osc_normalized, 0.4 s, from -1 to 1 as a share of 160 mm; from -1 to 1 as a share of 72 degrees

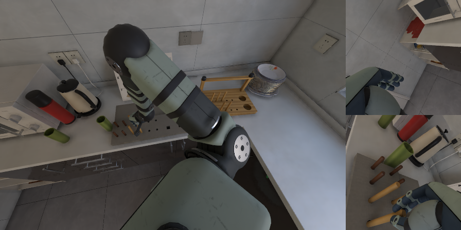R 463 -153 917, 0 0 -100, 98 19 0, 4, tips 13 32 104, 20 47 105, 5 50 104, -8 34 53. L 411 457 1154, 1 0 -100, -82 -58 -1, 81, tips 13 10 103, 18 -89 104, 3 -89 105, -11 -90 102. Base. Head -48 56. Camera 101 -52 1502, 37 -41 -83, -74 -67 0

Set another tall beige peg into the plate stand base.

[-0.002, 0.000, 0.136, 0.000, 0.000, 0.000, 1.00, 0.000, 0.000, 0.000, -0.001, -0.006, -0.003, 0.000, 0.000, 0.000, 0.000, -0.001, -0.016, 0.000, 0.000, 0.000, 0.000, 0.000, 0.000, -1.00, 0.000, 0.000, 0.000, 0.000, 0.000, 0.000, 0.000, 0.000, 0.000, 0.000, 0.000, 0.000, 0.000, 0.000, 0.000, 0.000, 0.000]
